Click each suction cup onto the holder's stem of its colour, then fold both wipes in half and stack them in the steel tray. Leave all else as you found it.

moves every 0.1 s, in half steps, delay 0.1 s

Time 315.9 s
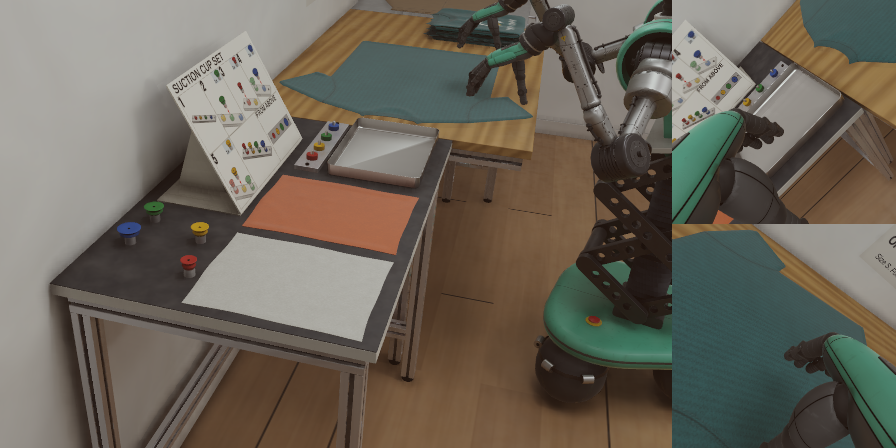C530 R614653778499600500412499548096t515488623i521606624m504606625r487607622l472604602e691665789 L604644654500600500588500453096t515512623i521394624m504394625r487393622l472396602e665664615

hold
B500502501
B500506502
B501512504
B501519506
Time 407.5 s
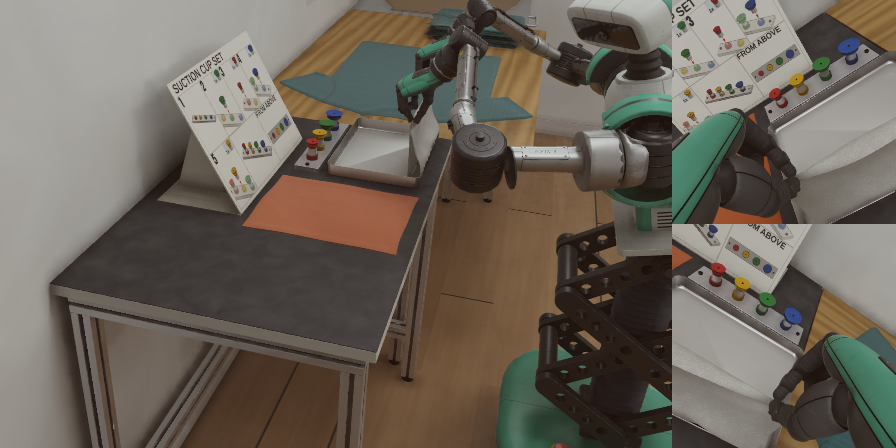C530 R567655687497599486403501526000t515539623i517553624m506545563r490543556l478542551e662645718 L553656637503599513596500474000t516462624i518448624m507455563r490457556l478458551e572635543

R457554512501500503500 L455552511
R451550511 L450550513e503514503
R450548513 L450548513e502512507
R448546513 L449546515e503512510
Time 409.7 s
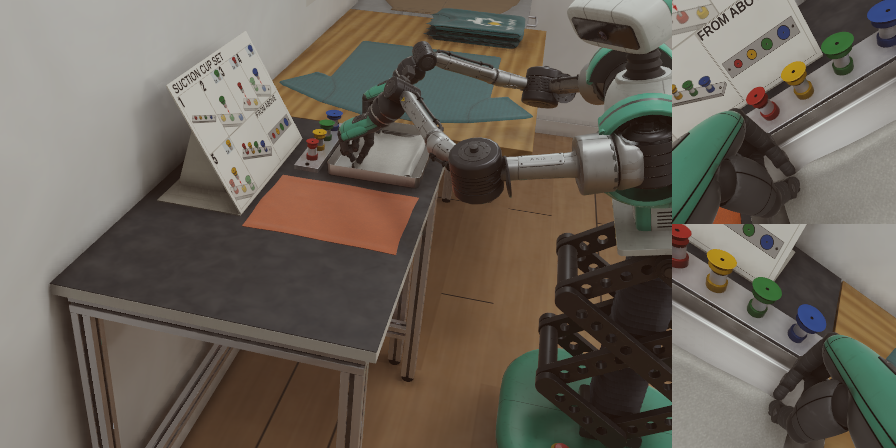C530 R537684695496599487403500526000t515536623i516558625m507545565r490542559l478541552e644658708 L523683646504599514596500474000t515464624i517444625m507456566r490458558l478459552e575645552

R502410484t500486500r500499505 L503412482m499500502e490456488
R503418452m500501503r500499503l500500502 L504420450m499500503r500500502
R507444419r500500501l500500501e471484491 L505446419
R507466396501502498500 L506468398m500500502
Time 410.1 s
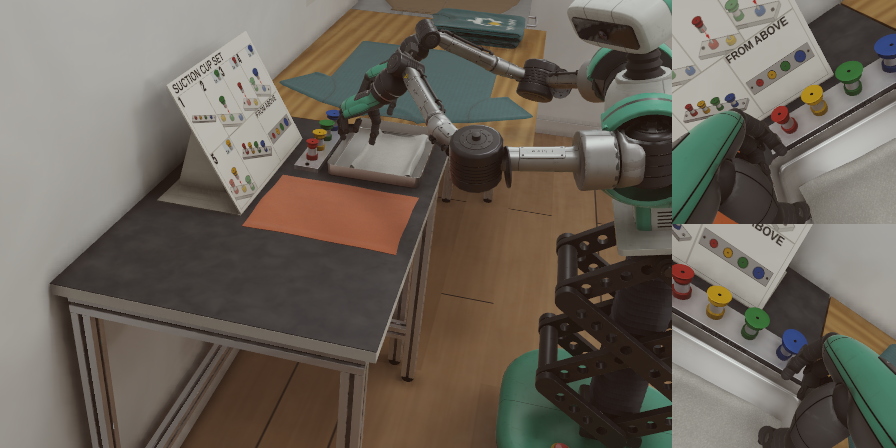C530 R537668691496599487404499526036t515512624i515581626m507544573r490540566l479539559e640653708 L523668642503599514596501474035t515488625i515419626m506456572r490460565l479461559e573638549

R507478390 L507480390
R509484386 L508486388
R510486388 L509486386e520498396
R510486388 L510488386499502497500
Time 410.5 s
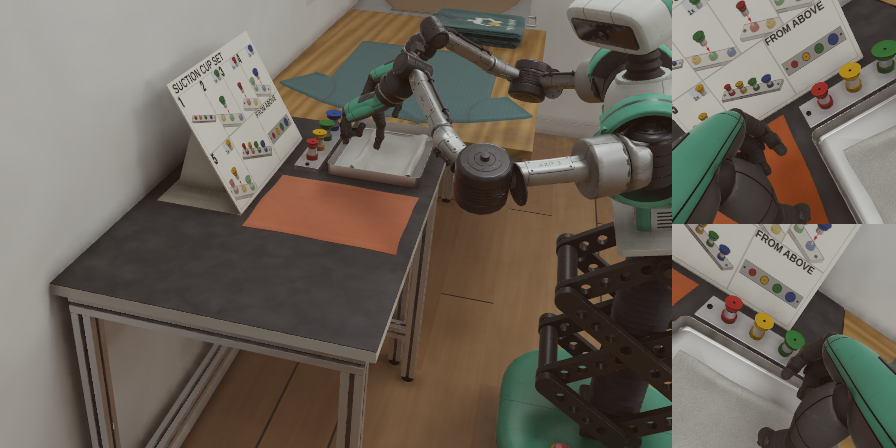C530 R539663670496599487404500527036t515511624i515581626m507544574r490540566l479539560e633653704 L525663621503599514597501474036t515488625i516419626m506456574r490460566l479461559e574639529

R510486388 L508486388
R510488388 L508488388
R507486390 L508488388
R508486388e449490447 L509488386
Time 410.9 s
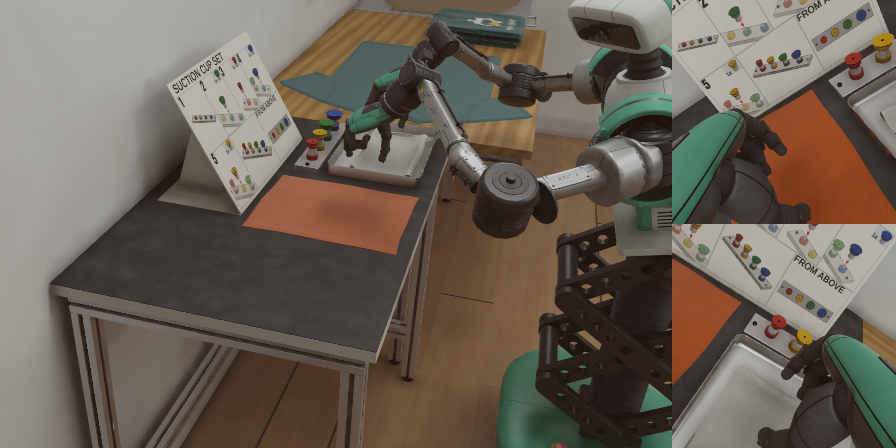C530 R541661648496599487404500527036t515511624i515581626m507544574r490540566l479539560e624653695 L527660599503599514596501473036t515488625i516419626m506456574r490460566l479461559e580639509

R510484388e451486443 L509488386e558484413
R511486391500502500500e454488440 L507486390
R509486397 L507486396
R506490415 L506490415500502500500
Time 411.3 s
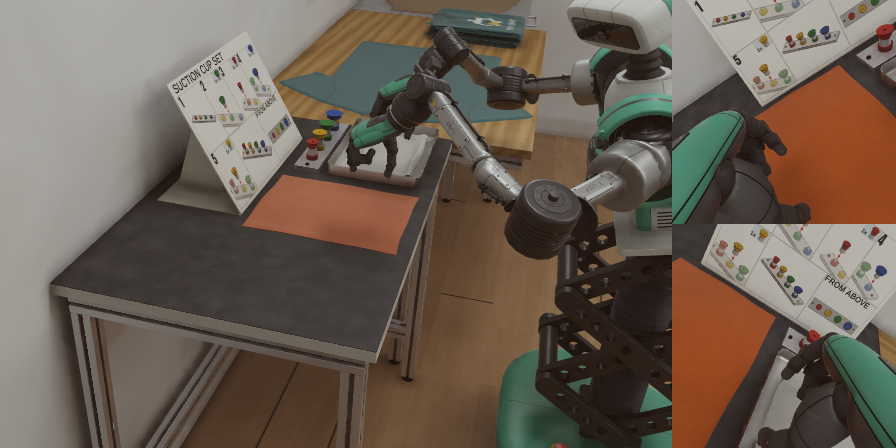C530 R542658626496599487404500528036t515511624i515581626m507544574r490540566l479539560e615651684 L528658576503599514596500473036t515488625i516419626m506456574r490460566l479461559e591636492

R504492437 L504492437
R504496467 L504496467
hold
L500500500
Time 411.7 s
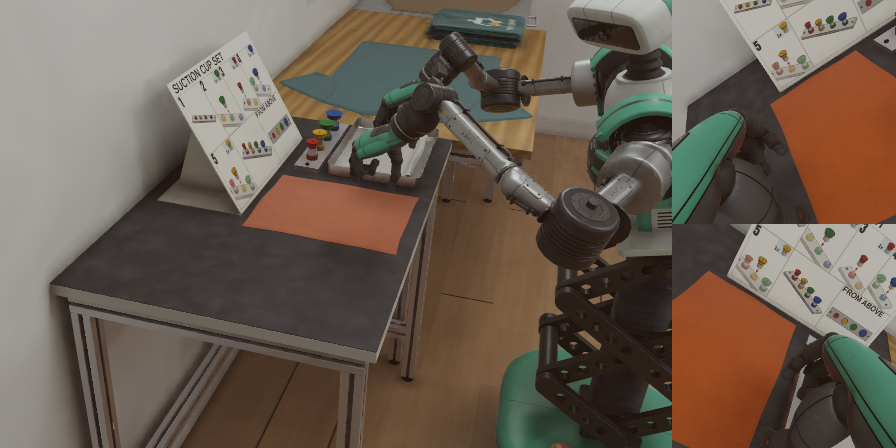C530 R543656612496599487404500528036t515511624i515581626m507544574r490540566l479539560e609650675 L529656562503599514596501472036t515488625i516419626m506456574r490460566l479461559e600634484

hold
hold
hold
R483512506 L483512504
R462526511 L462528511
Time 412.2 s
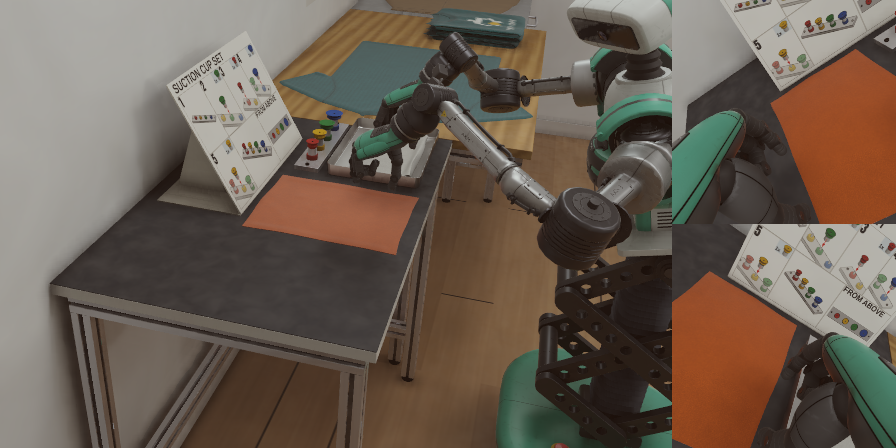C530 R543657612496599487404500528036t515511624i515581626m507544574r490540566l479539560e609650675 L529657562504599514596500472036t515488625i516419626m506456574r490460566l479461559e600634484

R440544518 L440546518498500499500
R428554520 L426554521
R423562523 L423560523
R425566523499498502500 L426566521500498500500e464520544
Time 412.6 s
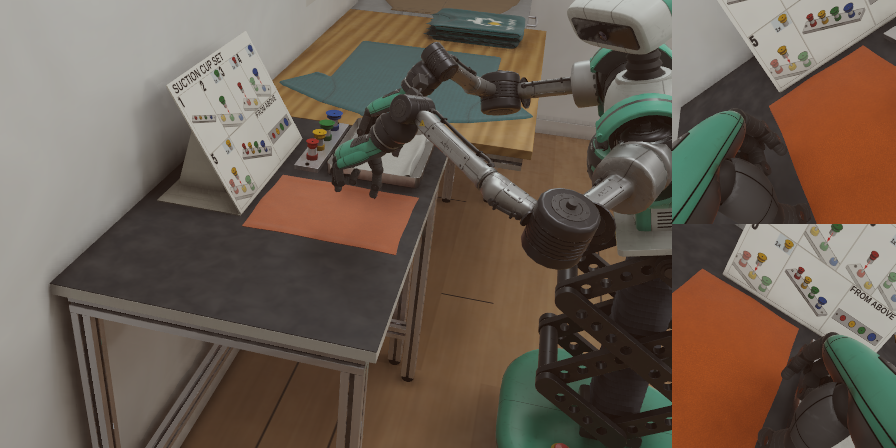C530 R533664615497599487404501528036t515511624i515581626m507544574r490540566l479539560e609651674 L519664565504599513596499472036t515488625i516419626m506456574r490460566l479461559e594638489

R439574520 L438576517
R454580515499500502500e505518493 L452578514
R474574507 L474574507
R489558502 L490558503
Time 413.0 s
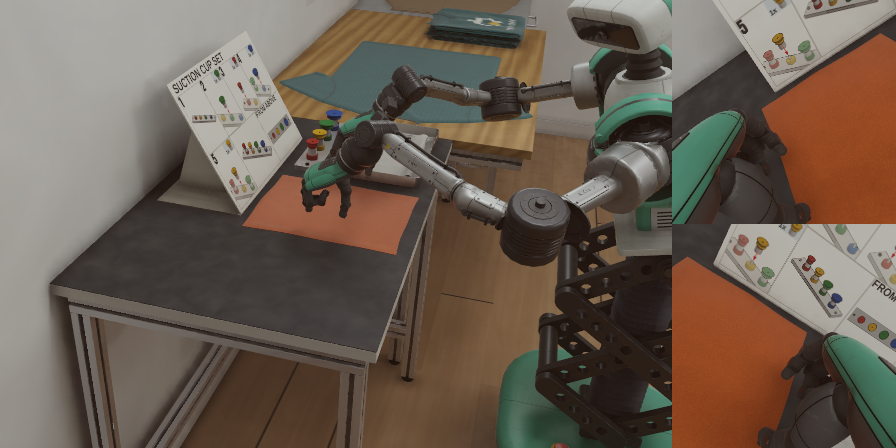C530 R520679619497599487404501527036t515511624i515581626m507544574r490540566l479539560e609654671 L506679569505599513596498473036t515488625i516419626m506456574r490460566l479461559e588643498

R500538500 L498540499
R502524501 L502526501
R502516501 L502516501500500500500
R500512500 L502510501
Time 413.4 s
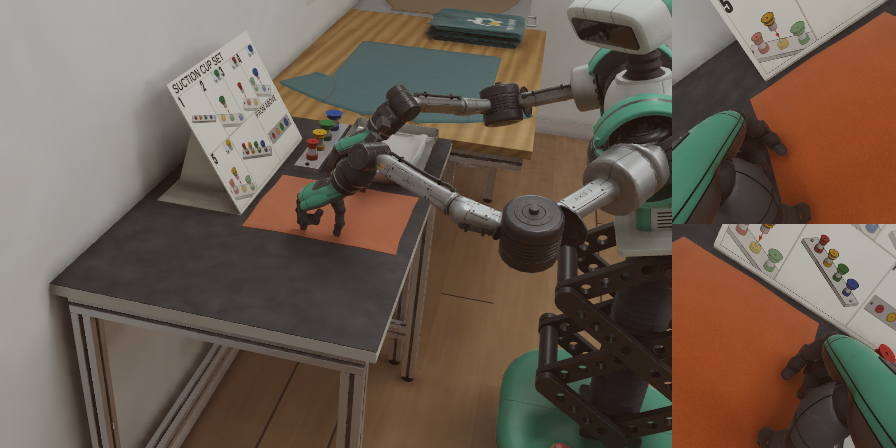C530 R519688619497599486404501527036t515511624i515581626m507544574r490540566l479539560e611658671 L504688569505599513596499473036t515488625i516419626m506456574r490460566l479461559e588646499

L500510500i500499500
hold
Lt500500499
R499508502
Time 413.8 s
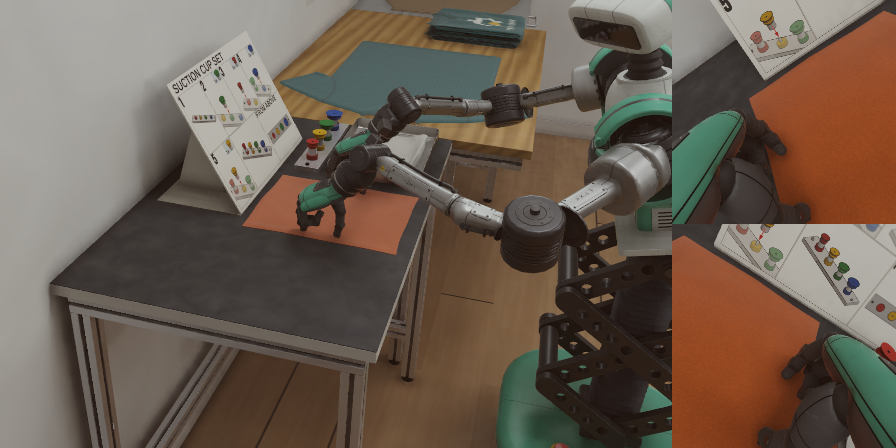C530 R519688619496599486404499528037t515511624i515582626m507544574r490540566l479539560e611658670 L504688569504599513596500473036t515488624i515419626m506456574r490460566l479461559e588646499

hold
Rt500506500i500495500 Lt500494500i500505500
Rt500512500i500489500 L500508500t500489501i500511500
Rt500512500i500488500 Lt500488501i500512500
Rt500511500i500500499 Lt500489500i500500499
R500508500t500501499i500497499 Lt500495499i500504499
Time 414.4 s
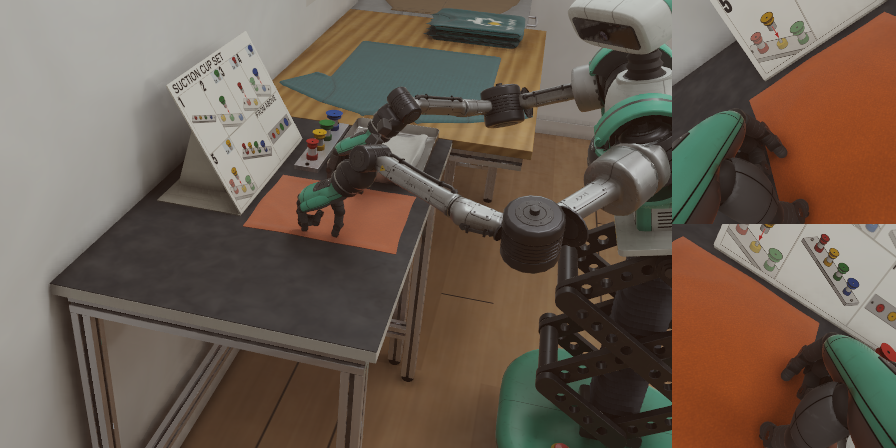C530 R518688619495599486404499527028t515518625i515579626m507544574r490540566l479539560e611658671 L504688570504599513596500473029t515484625i515423626m506456574r490460566l479461559e588646499

Rt500505499i501491499m500500499r500500499l500500499 L500510500500500500500t500490498i501510499m500500498r500500498l500499499
R497506501t500509498i501485498m500500497r500500497l501500497 L498508499t501485497i502516498m500500497r500500497l501500497
Rt500511498i501484498 Lm500500497r500500497l501499497
Rt500509498i501486498m500500497r500500497l501501497 Lt501487498i501511498m500500497r500500497
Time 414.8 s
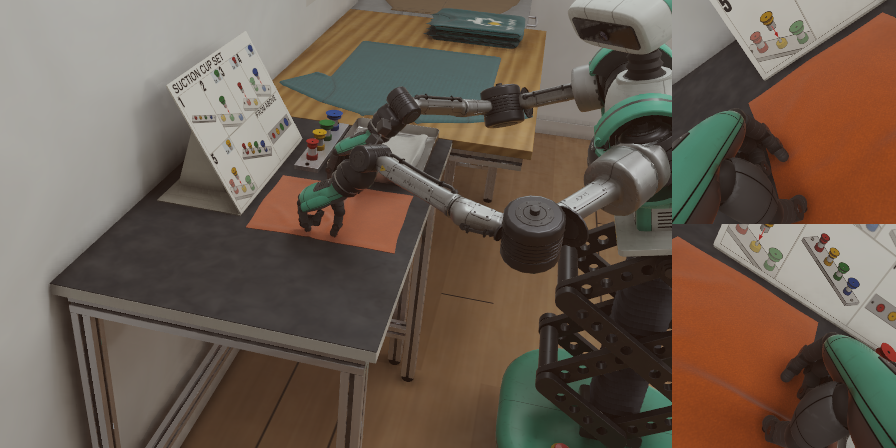C530 R518688619496599486404500527021t516525624i515576625m507544573r490540565l479539558e611658670 L504688570504599513596500473020t515479624i516430625m506456572r490460564l479461558e588646498

R502506501500500500500t500507499i501490499m500500497r500500497l501500497 Lt500488498i500506499m500500497r500500497l500500498
Ri501492498m500500497l500500498 Lt500490498i500505499m500500497l500500498
Rt501505499i501492498m500500497r500500497l500500498 Lt500490498i500504499m500500497r500500497l500500498
Rt500505499i500492498m500500497l500500498 Li500504499m500500497l500499498
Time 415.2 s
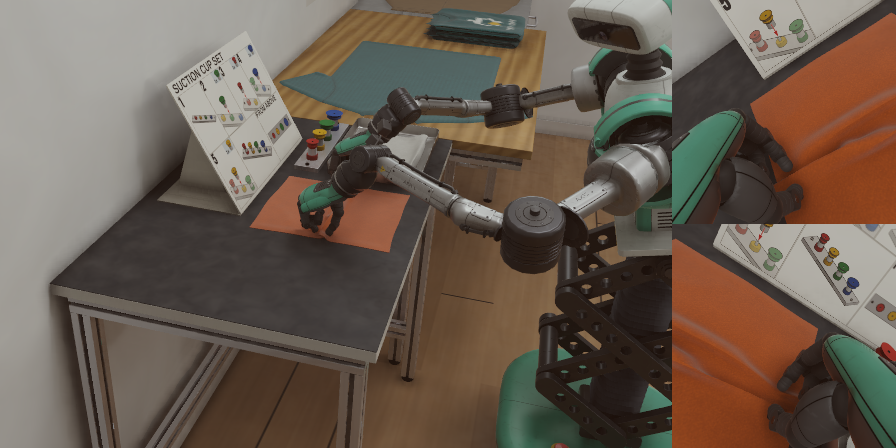C530 R518689619495599486404499527005t516534622i516564624m507544568r490540561l479539555e611658671 L505689569504599513596499473005t516469623i517442623m506457568r490460560l479460555e588646498

R498504499m500500497r500501497l500501498 Li500502500m500500497r500499497l500499498
Rt500504499i500496500m500500497 Lt499498500i499499501l500499498
Rt500502500i500500501m500501498l500501499 Lt499500501i499497502m500499498r500499499
Ri500500501r499501499l500501499 Lt499499500i499498501m500499500r500499500
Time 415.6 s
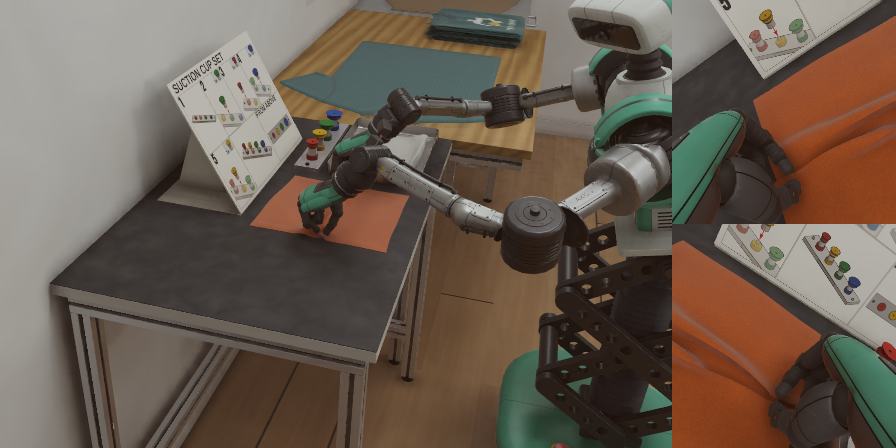C530 R519689619496599486404500527000t515537622i516556622m507544564r490541558l479540552e611658671 L505689569504599513596500473000t516465622i517444623m506457564r490459557l478459552e588646498

Rt500504500i500498500m500501499 Lt500494499i501504499
Rt500505499i500497499r500501499l500501499 Lt500493498i501506498m500499500r500499499
Rt501506499i501496499r500501499 Lt500493498l500499500
Lt500493498m500500499r499499499
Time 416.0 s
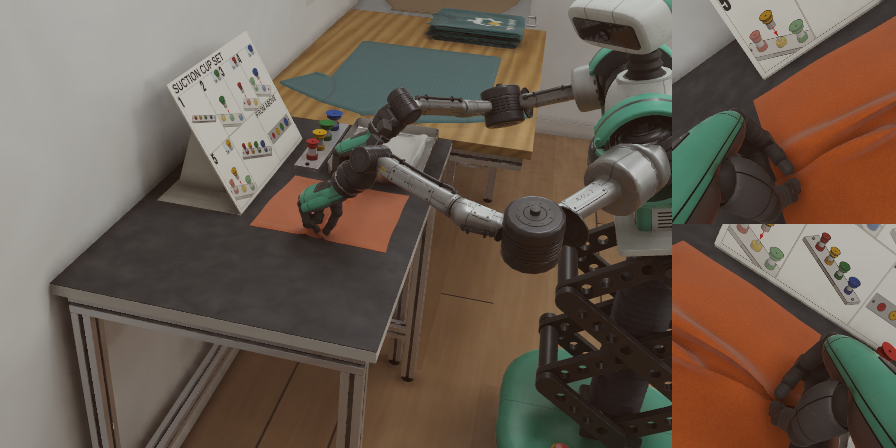C530 R519689619496599486404500527000t515538622i517554622m507545563r490542556l478542551e611658671 L505689569504599513596500473000t516464623i517445623m506455564r490458556l478458551e588646498

Rr500501499 L498504499m500500499
Rt501505499i500498500
Ri500498500 Ll500500499
Rt500505499i500497500 Li501504499
Rt500506498i500497499
R499504502i500497499 Lt500493498
R499502502t500506498 L498502499i500504499
R497498503 L498498499
R497492501 L498492499t500493498i500505498
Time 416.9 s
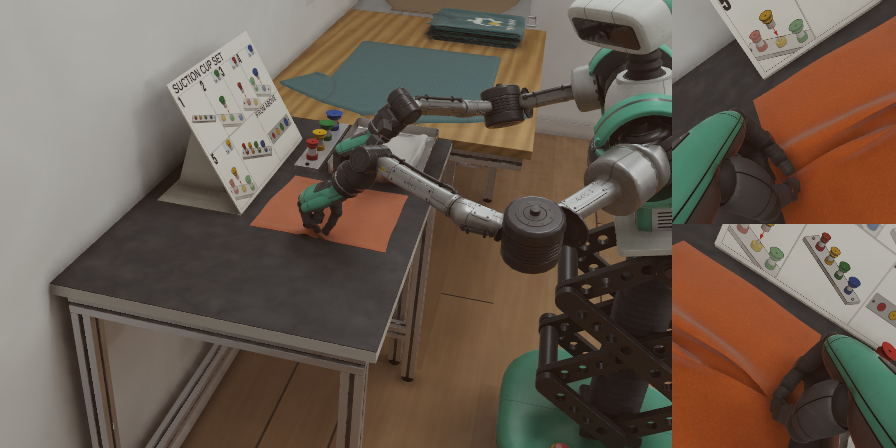C530 R519688619496599486404500527000t516541622i517552623m507545563r490543556l478542551e611658671 L505689569504599513596500473000t516462622i517446623m506455563r489457556l478458551e588646498

R499484502 L498484499
R500476500t500501500i500499500 L500476500
R500468500t501500500i500501500m500500501r500500501 L502468501
R501454498t501502500i500499500l500500501 L500454500
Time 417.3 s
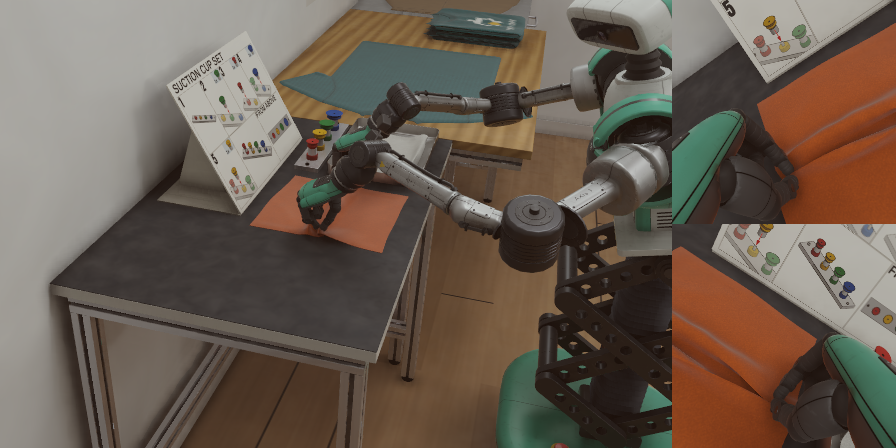C530 R518685619496599486404500528000t515541622i517553623m507545563r490543556l478542551e610657671 L504685569504599513596500473000t516461622i517445623m506455563r489457556l478458551e588646498

R500450500t500498502i500502502m499499512r500497510l501497509 L499450502
R500466500t500499502 L499468502
Rt500501501i500499501
Rt500503500i500496500m500500502 L500500500
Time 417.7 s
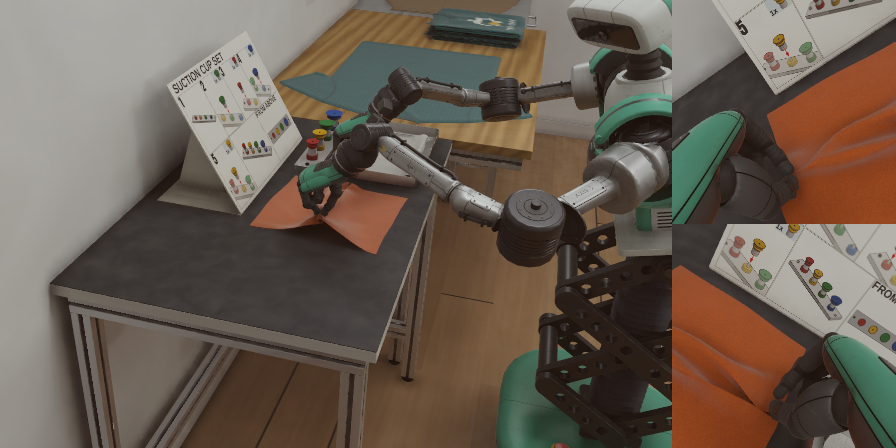C530 R518678619496599486404500527000t515540624i517556625m506544574r490540565l479539559e609654670 L504678570504599513596500473000t516461622i517446623m506455563r489457556l478458551e587643499

R500500500t500503500i500496500
R500500500t500493500i499506500 L500502500
R502504501t500487500i499512500 L500508500
R502510501t500483500i499516500 L502516501
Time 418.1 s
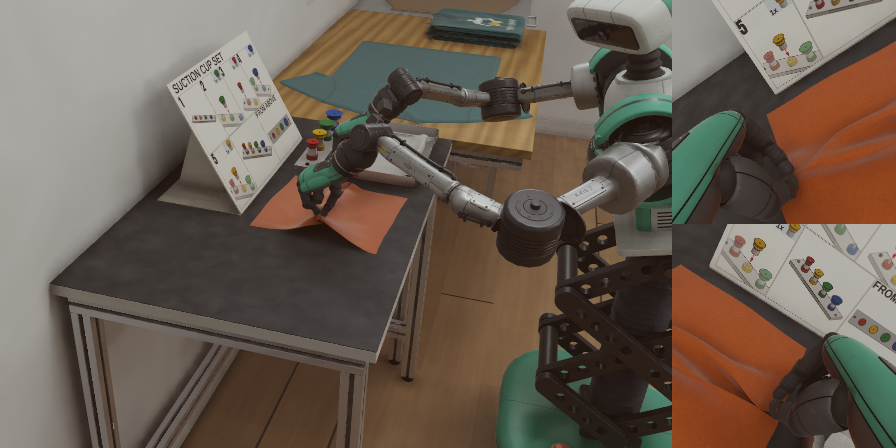C530 R518678619496599486404500527000t515538624i516556626m506544574r490540566l479539560e609654670 L504678570504599513596500473000t516461622i517446623m506455563r489457556l478458551e587643499

R502516501t500488500 L502520501
R500518500 L500522500
R500518500 L501526498
R502516501 L502526501
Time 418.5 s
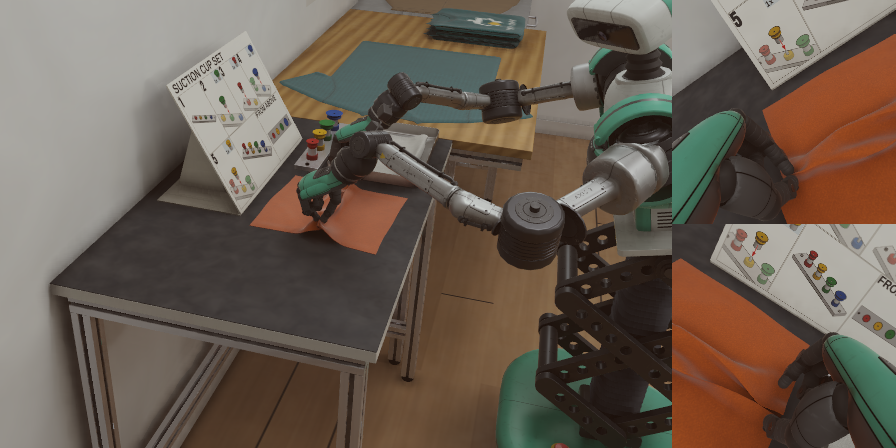C530 R518681619496599487404500527018t515524624i515570626m506544574r490540566l479539560e610655670 L504682570504599513596500473000t516461622i517446623m506455563r489457556l478458551e587645499

R503516499 L502524501
R502512501 L500518500
R500510500 L500514500
R500510500 L500510500
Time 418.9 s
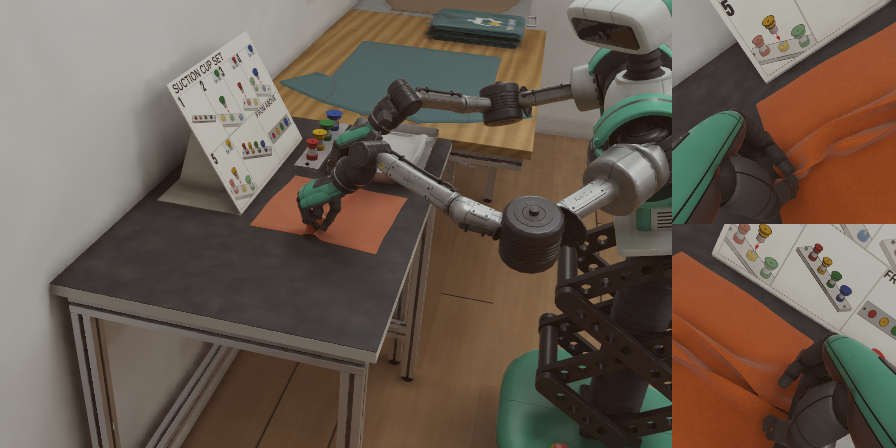C530 R519684619496599486404500527019t515523624i515570626m506544574r490540566l479539560e610657670 L504687570504599513596500473000t516461622i517446623m506455563r489457556l478458551e588646499

R501514498
R502518501
R500516500
R500514500
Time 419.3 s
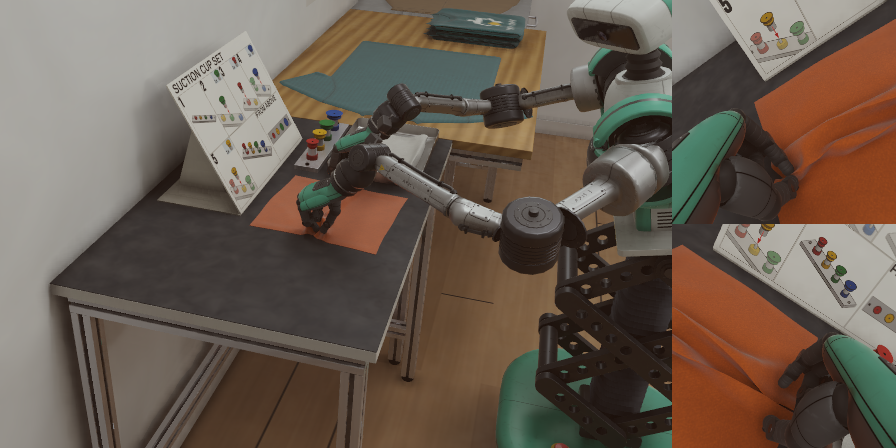C530 R519687619496599486404500527019t515523624i515570626m506544574r490540566l479539560e611658670 L504688570504599513596500473000t515461622i517446623m506455563r489457556l478458551e588647499

R500512500
R502510501
hold
hold
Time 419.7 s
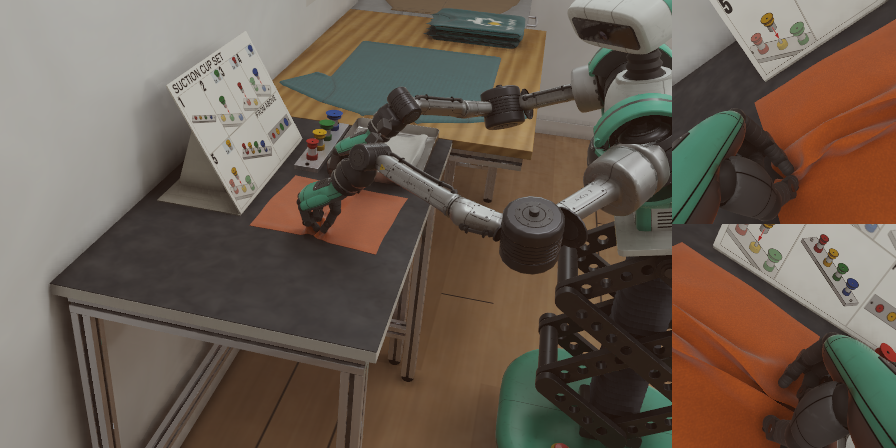C530 R518688619495599486404499527019t515523624i515570626m506544574r490540566l479539560e611659670 L504688570504599513596500473000t516461622i517446623m506455563r489457556l478458551e588647499

Ri500500499 L500500500
Ri499500499
Rt500504500i500496500
Rt500505499i500495499m500500499l500501499
Rt500509498i501490498m500500497r500501498l500501498
Rt501513497i502486497m500500497r500500497l501500497
Ri501490498m500500497r500500497l501500497
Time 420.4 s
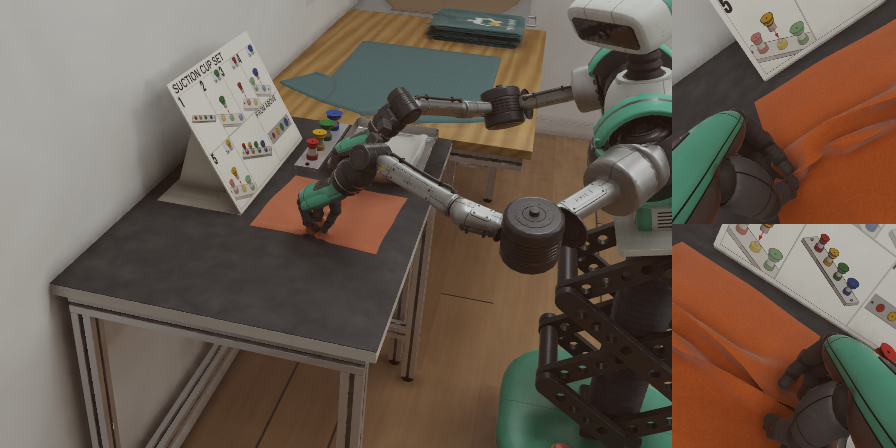C530 R519688619496599486404499527015t515525624i515566624m506544573r490540565l479539559e611659670 L504688570504599513596500473000t516461622i517446623m506455563r489457556l478458551e588647499

Rt501511498i501494499m500500497r500500497
Ri500496499m500500497r500500497l500500498
Rt500502500i500498500m500500497r500500497l500500498
Rt499500501i499500501m500500497r500500497l500500498
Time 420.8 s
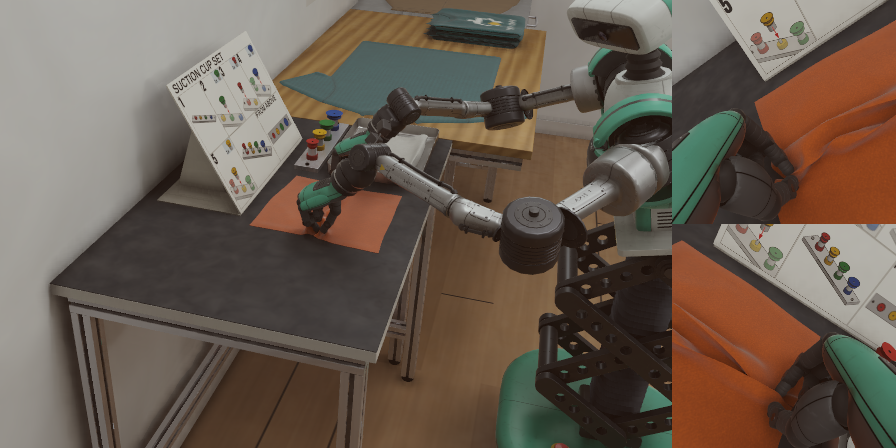C530 R518689619496599486404499527000t516536622i517558623m506544569r490540561l479539556e611659670 L504688570504599513596500473000t516461622i517446623m506455563r489457556l478458551e588647499

Rt499498501i499502501m500500497l500501498
Rm500501498r500501499
Ri500501501m500500501r499502500l500501500
Rt500503500i501497500
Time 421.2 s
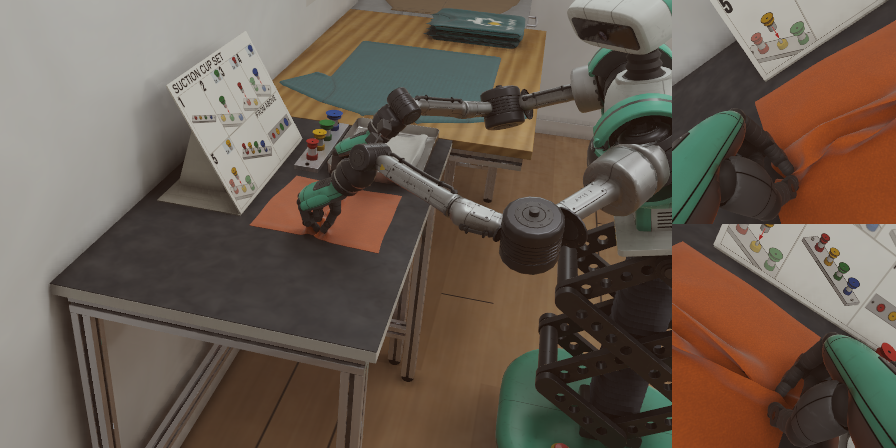C530 R518688619495599486404499527000t516536623i516558624m506544565r490541559l479540553e611659670 L504688570504599513596500473000t516461622i517446623m506455563r489457556l478458551e588647499

R502504501t500506498i501494498m500501500r500501499l500501500
Rt500507498i501493498m500501498r500501498l500501499
R502504501t500506498l500501498
Rm500500498r500501498
hold
Ri500494498
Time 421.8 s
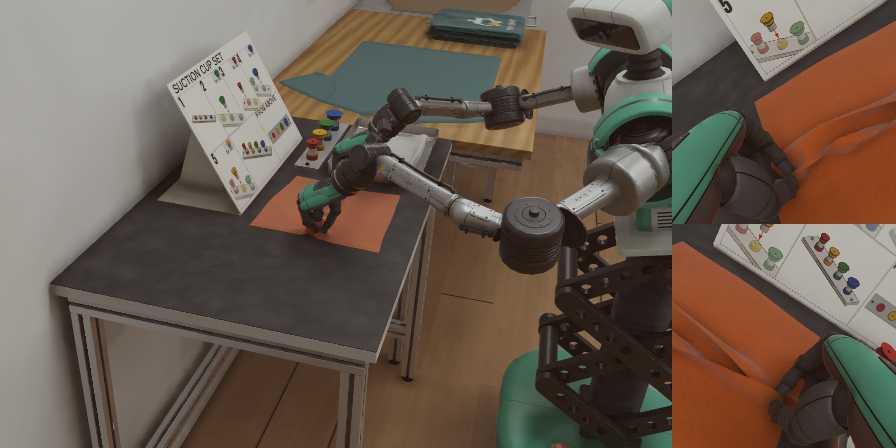C530 R518688619495599486404499527000t516539622i517555624m506545564r490543556l478542551e611659670 L504688570504599513596500473000t516461622i517446623m506455563r489457556l478458551e588647499

Rt500506498m500500499
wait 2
R502500501 L500498500
R502498501i501494498 L500494500
R502492501 L500488500
R500484500 L500482500
R500476500 L500476500
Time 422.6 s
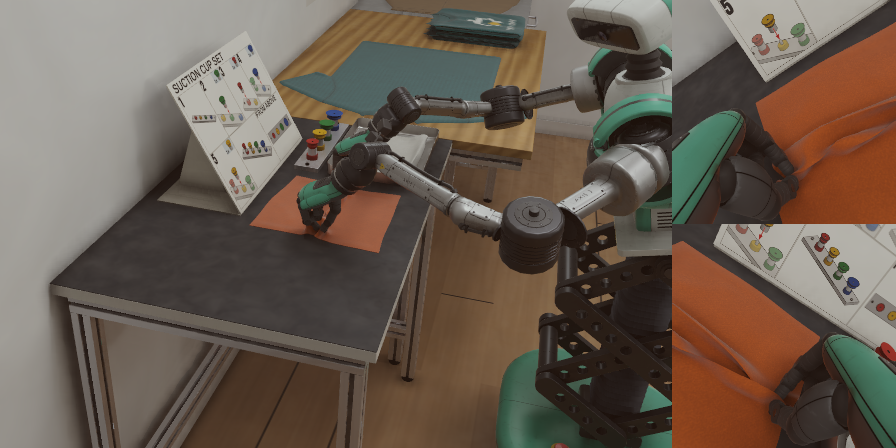C530 R519688619496599486404500527000t516539622i517554623m506545563r490543556l478542551e611659670 L504687570504599513596500473000t516461622i517446623m506455563r489457556l478458551e588646499

R500466500 L500468500
R500452500 L500454500
R498436499 L499438502
R498416499 L499420502
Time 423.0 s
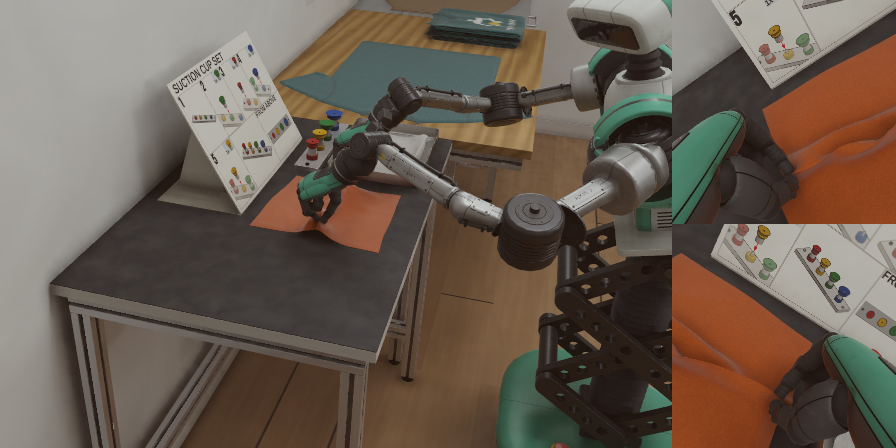C530 R519682619496599486404500528000t516539622i517554623m506545563r490543556l478542551e610656670 L504681569504599513596500473000t516461622i517446623m506455563r489457556l478458551e587645499

R498398499501500498500 L499406502e489466507
R500390500 L499394502
R503390503 L503392503
R511396515e490444505 L513396516
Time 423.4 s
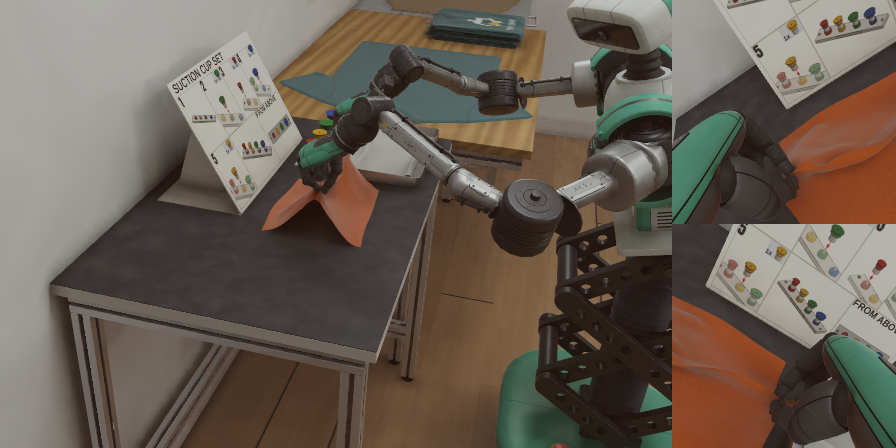C530 R518663619496599487404500527000t515539622i517554623m506545563r490543556l478542551e606647668 L504663570504599513596500473000t516461622i517446623m506455563r489457556l478458551e585639500

R524402533e497448525 L526404533
R541422556e513458556 L544424555
R556448572t501506499e526480574 L556448572
R565474584e537502582 L565474582
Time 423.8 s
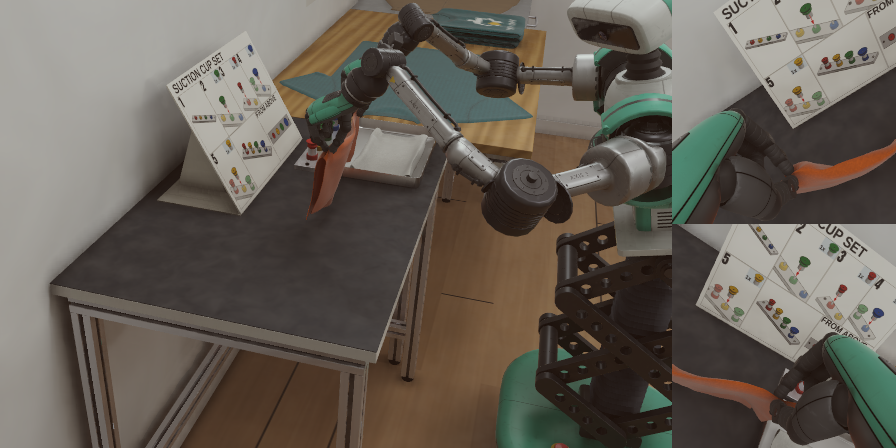C530 R523644625496599487404500527000t515539622i517554623m506545563r490543556l478542551e606638673 L509644576504599514596500473000t516461622i517446623m506455563r489457556l478458551e582632505

R568490585 L570490586
R568500587t501506498i501494498 L570498586
R570502588t501507498 L570498586e484492537
R570502588 L570500586
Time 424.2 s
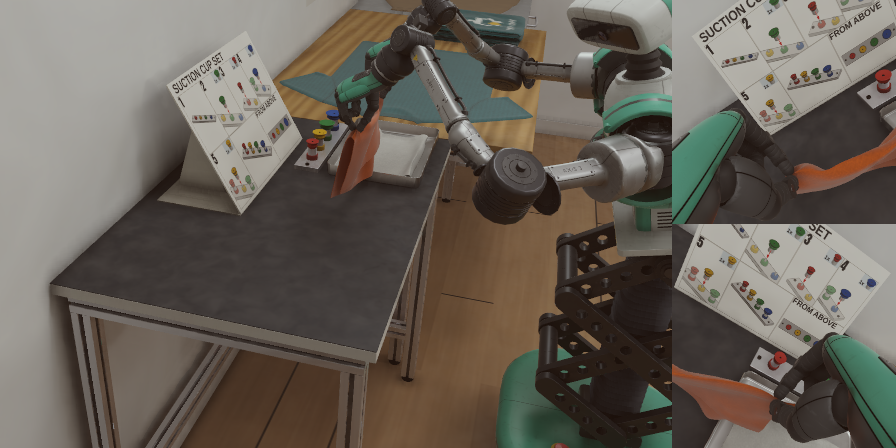C530 R536640641496599487404499528000t515540623i517554624m506545563r490543556l478542551e615640689 L522641592504599513596500473000t516461622i517446623m506455563r489457556l478458551e579631511

R571502589i501493498 L572500587
R570502588 L573502585
R570504588501498498500 L571502584
R570502588t501508497 L570500586
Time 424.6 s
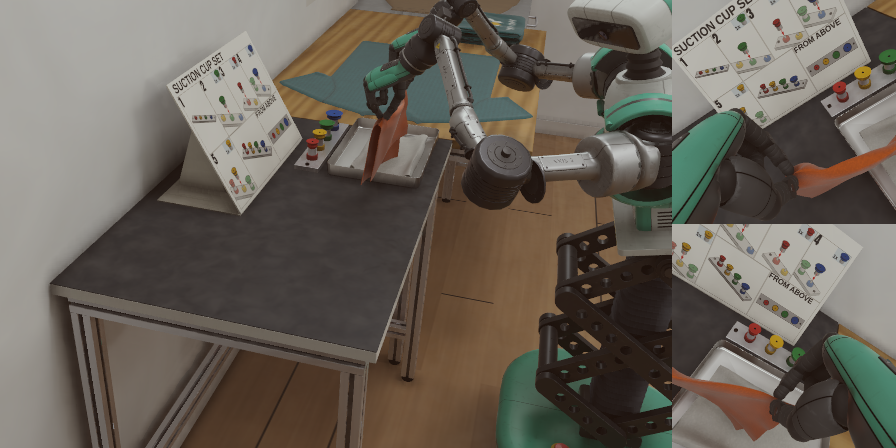C530 R550640659496599487404499527000t515539623i517554624m506545563r490543556l478542551e628644703 L536641610504599513596500473000t516461622i517446623m506455563r489457556l478458551e575630521

R570502586i501493497 L570500586e487484570
R567502583e591494547 L568500581
R561502576e592488541 L562500574
R548498561 L550498559
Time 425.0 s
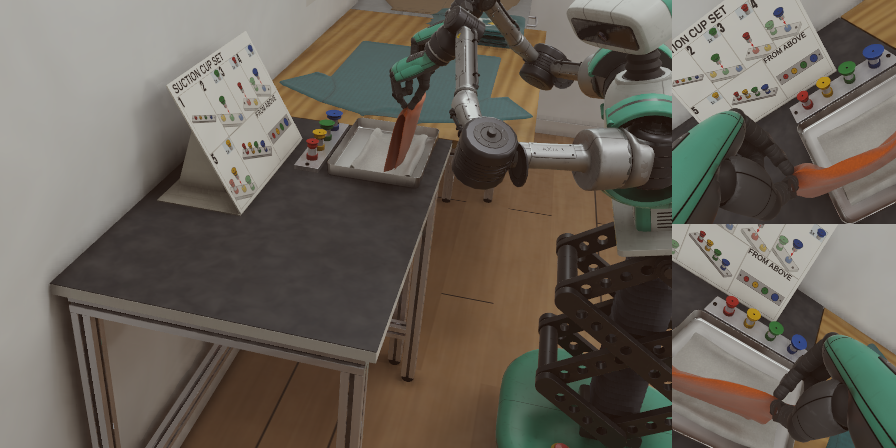C530 R564641676496599487404500527000t514540623i517554624m506545563r490543556l478542551e646645713 L550641627504599513596500473000t516461622i517446623m506455563r489457556l478458551e572627534

R535500543 L538500542
R519500524 L518500522
R505500508i501493498
hold
